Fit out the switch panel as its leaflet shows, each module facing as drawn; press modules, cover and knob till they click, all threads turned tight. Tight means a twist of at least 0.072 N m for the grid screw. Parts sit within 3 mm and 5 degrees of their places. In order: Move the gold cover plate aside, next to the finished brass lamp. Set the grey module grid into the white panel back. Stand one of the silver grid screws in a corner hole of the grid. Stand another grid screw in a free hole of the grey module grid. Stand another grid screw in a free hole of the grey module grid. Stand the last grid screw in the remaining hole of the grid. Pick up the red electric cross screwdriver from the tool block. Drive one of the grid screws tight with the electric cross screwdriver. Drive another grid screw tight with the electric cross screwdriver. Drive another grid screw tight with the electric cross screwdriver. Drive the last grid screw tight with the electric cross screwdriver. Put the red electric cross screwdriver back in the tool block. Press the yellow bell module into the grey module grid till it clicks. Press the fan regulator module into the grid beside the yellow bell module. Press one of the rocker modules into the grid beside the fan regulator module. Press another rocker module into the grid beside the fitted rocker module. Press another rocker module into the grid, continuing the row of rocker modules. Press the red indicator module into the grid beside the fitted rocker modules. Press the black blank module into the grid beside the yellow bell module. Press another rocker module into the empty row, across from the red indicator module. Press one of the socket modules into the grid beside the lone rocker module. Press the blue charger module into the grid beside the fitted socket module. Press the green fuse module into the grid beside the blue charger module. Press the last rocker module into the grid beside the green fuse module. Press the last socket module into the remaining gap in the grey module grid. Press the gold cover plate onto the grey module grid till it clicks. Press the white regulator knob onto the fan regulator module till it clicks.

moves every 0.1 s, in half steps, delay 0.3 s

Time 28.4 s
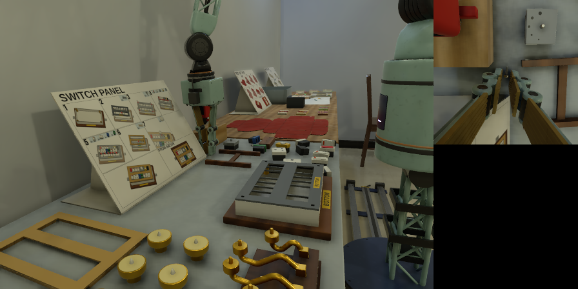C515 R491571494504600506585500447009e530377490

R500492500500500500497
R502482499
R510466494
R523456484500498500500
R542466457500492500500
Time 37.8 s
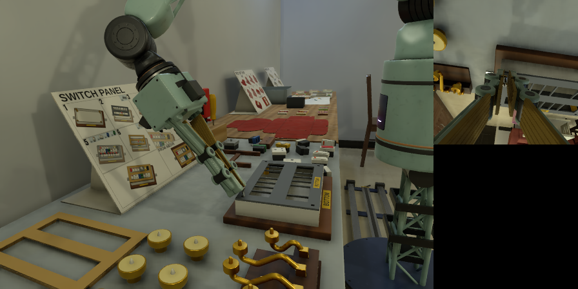C515 R506558383555581478536500593007e531401432

hold
hold
hold
R500492500
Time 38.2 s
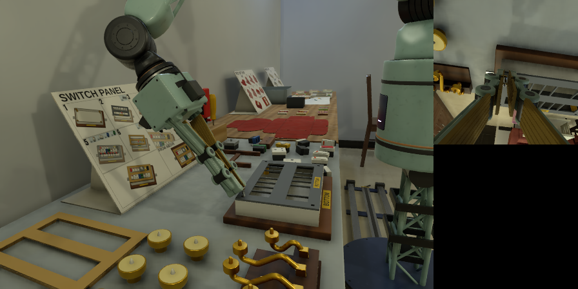C515 R506558383555581478536500593007e531400432

R500486500
R500488500
hold
hold
hold
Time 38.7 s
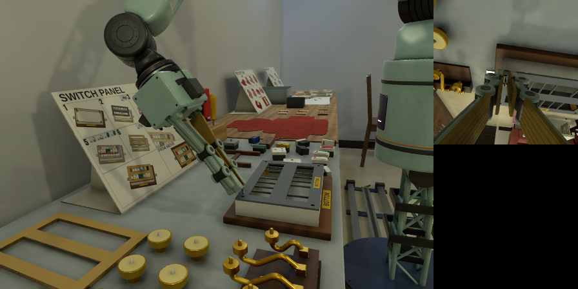C515 R506556383555581478536500593007e532399433

R498502501498500497500
R498502501496500489500
R498506501491500477500
R496506500488500472500
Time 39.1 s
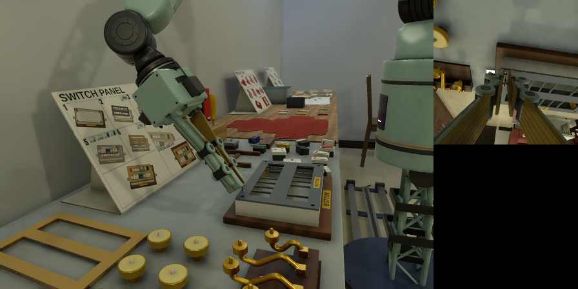C515 R506556383555581479536500593007e532399433

R497508499488502475500
R500504500490502483500
R501500502494500490500
hold
